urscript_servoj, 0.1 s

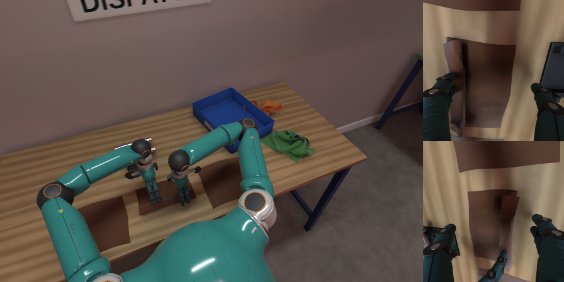R joints 105 59 -63 134 85 -99 -73, 394 -112 81, 25 -5 -97, -95 15 -26, 126, tips 0 -76 145, 12 74 146, -12 74 147. L joints 119 37 -83 93 -79 83 71, 473 -19 49, -1 0 -100, 99 -15 -1, 126, tips 0 75 145, 12 -74 147, -12 -74 146. Torso joints 411. Base. Camera -181 104 977, 58 -37 -72, -53 -85 1
servoj([1.8317, 1.0302, -1.0960, 2.3471, 1.4920, -1.7263, -1.2720]) # right
rq_move(0) # right
set_thumb([0.000, -0.076, 0.145]) # right
set_index([0.012, 0.074, 0.146]) # right
set_middle([-0.012, 0.074, 0.147]) # right
servoj([2.0840, 0.6525, -1.4568, 1.6152, -1.3851, 1.4503, 1.2420]) # left
rq_move(0) # left
set_thumb([0.000, 0.075, 0.145]) # left
set_index([0.012, -0.074, 0.147]) # left
set_middle([-0.012, -0.074, 0.146]) # left
set_torso([0.411])
set_base([0.000, 0.000, 0.0000])

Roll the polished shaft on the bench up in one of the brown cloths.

servoj([1.8273, 1.0212, -1.1135, 2.3801, 1.4347, -1.7301, -1.2365]) # right
set_thumb([0.000, -0.075, 0.145]) # right
set_thumb([0.000, 0.076, 0.145]) # left
